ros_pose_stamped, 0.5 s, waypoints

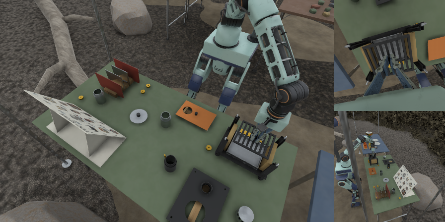R 494 353 170, -1 1 -100, 0 -100 -1, 8. Base. Camera 1024 240 866, -50 -33 -80, -55 84 0
pose: {position: {x: 0.4943, y: 0.3527, z: 0.1703}, orientation: {x: -1.000, y: 0.001, z: 0.003, w: 0.004}}
gripper: {position: 0.0075}
base: {forward: 0.0000, left: 0.0000, turn_left: 0.000}

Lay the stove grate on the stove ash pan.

pose: {position: {x: 0.4945, y: 0.3513, z: 0.1382}, orientation: {x: -1.000, y: 0.003, z: 0.002, w: 0.005}}
gripper: {position: 0.0005}
base: {forward: 0.0002, left: -0.0001, turn_left: 0.000}
